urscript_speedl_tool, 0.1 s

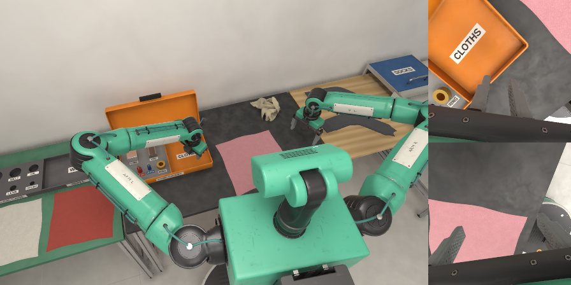R 394 960 781, 1 100 -1, 65 -2 -76, 110. L -86 1007 707, 2 99 13, 77 7 -63, 27. Base. Camera 1142, 0 79 61, 100 0 0

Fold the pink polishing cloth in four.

speedl(in_tool([-0.118, -0.146, 0.181, 0.00, 0.01, 0.75]), a=5) # right
rq_move(0) # right
speedl(in_tool([0.207, 0.167, 0.075, -0.12, -0.12, 0.84]), a=5) # left
rq_move(192) # left
set_base([0.000, 0.000, 0.00])
